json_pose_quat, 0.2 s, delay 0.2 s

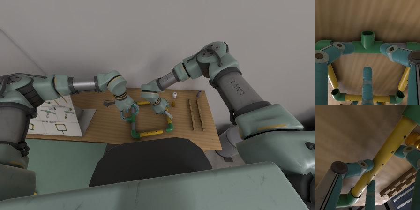R 462 -97 24, 5 -36 -93, 5 -93 36, 56, tips 0 3 140, 42 31 147, -41 33 146. L 453 116 69, -5 -5 -100, 83 55 -7, 48, tips 0 32 147, 28 -16 147, -28 -16 147. Base. Head -7 53. Camera 101 -8 601, 60 -7 -80, -12 -99 0
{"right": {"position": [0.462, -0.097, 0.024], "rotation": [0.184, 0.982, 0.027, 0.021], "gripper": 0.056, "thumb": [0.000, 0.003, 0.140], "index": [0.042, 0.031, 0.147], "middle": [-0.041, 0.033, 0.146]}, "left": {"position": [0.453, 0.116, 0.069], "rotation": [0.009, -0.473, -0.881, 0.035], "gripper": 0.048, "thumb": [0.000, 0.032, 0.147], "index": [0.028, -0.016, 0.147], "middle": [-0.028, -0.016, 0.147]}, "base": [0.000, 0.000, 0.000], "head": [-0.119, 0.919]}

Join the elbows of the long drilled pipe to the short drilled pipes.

{"right": {"position": [0.462, -0.096, 0.021], "rotation": [0.184, 0.982, 0.027, 0.022], "gripper": 0.041, "thumb": [0.000, 0.026, 0.120], "index": [0.036, 0.008, 0.144], "middle": [-0.036, 0.010, 0.143]}, "left": {"gripper": 0.049, "index": [0.029, -0.017, 0.147]}, "head": [-0.121, 0.919]}
